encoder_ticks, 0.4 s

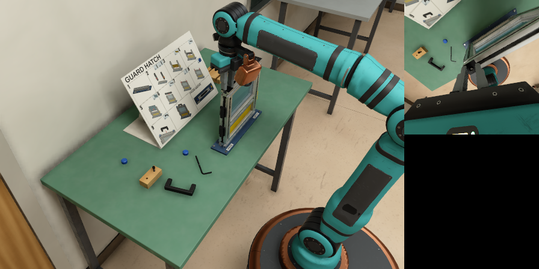R joints 4 -14 100 0 94 -166, 505 -29 286, 0 0 -100, -30 -95 0, 18. Camera 17 824 977, 41 -60 -68, -82 -57 0
2091,1888,3187,2050,3117,154,18

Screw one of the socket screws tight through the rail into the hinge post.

2091,1889,3186,2049,3118,140,18
